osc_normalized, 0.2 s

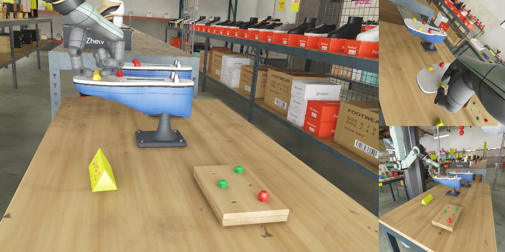R 185 346 161, 1 0 -100, -17 99 0, 8, tips 22 37 128, 24 76 130, 8 52 89, -14 48 79. Base. Camera 932 64 297, -77 56 -29, 57 82 6

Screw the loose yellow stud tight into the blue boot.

[-0.005, 0.008, 0.001, -0.006, 0.002, 0.487, 0.86, 0.000, 0.000, 0.000, 0.000, 0.000, 0.000, 0.000, 0.000, 0.000, 0.000, 0.000, 0.008, 0.000, 0.000, 0.000]
